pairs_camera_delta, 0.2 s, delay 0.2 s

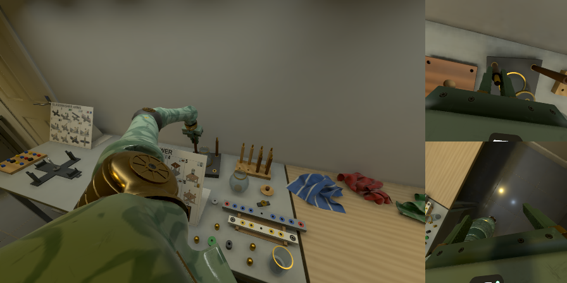R 430 348 -140, 33 67 66, 47 49 -73, 110. L -108 0 880, 7 68 73, 96 15 -23, 17. Base. Head 62 34. Camera 622, 0 -83 -56

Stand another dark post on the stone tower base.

R: position x=+0 y=+0 z=+0 | L: position x=+0 y=-2 z=-1 grip=+17 | base forward=+0 left=+0 turn_left=+0.0 | head pan=-0.2 tilt=+0.0
